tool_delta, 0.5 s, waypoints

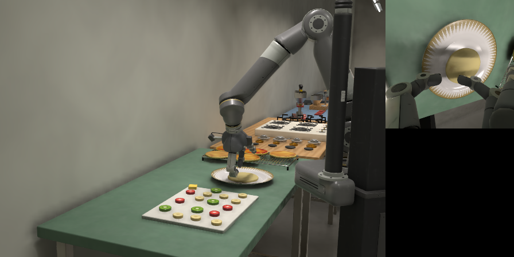R 177 452 1683, 13 94 31, 37 -34 86, 32, tips 0 -29 158, 30 125 156, 0 27 160, -30 125 156. Base. Camera 510, 0 17 99, 100 -1 0

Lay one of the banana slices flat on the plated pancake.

R482466469512509470504t500498500i500500500m500502500r500500500 B500500500
